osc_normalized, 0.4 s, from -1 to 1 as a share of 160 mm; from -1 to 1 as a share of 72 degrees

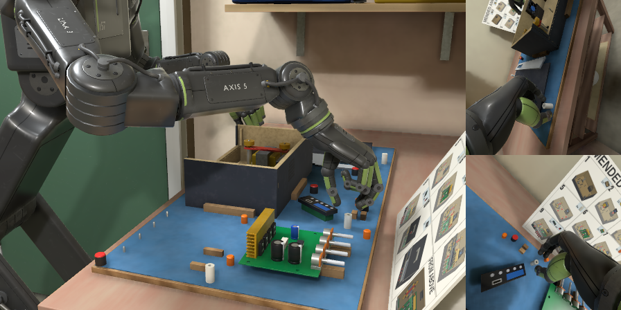R 592 -257 64, 0 0 -100, 100 -6 0, 23, tips 15 28 124, 23 66 125, 6 66 125, -10 40 66, -22 39 60. L 376 253 36, 25 19 -95, -60 80 0, 13, tips 15 -27 124, 15 -66 125, 7 -43 74, -10 -40 66, -22 -39 60. Base. Camera 500 -1087 390, -12 95 -29, 99 12 -1

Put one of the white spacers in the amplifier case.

[0.000, 0.000, 0.000, 0.000, 0.000, 0.000, 0.51, 0.000, 0.000, 0.000, 0.000, 0.000, 0.000, 0.000, 0.000, 0.000, 0.000, 0.000, 0.000, 0.000, 0.000, 0.000, 0.000, 0.000, 0.000, 0.000, 0.000, 0.000, 1.00, 0.000, -0.037, 0.000, 0.009, 0.042, 0.001, 0.000, 0.000, 0.000, 0.000, 0.000, 0.000, 0.000, 0.000, 0.000, 0.000, 0.000, 0.000]
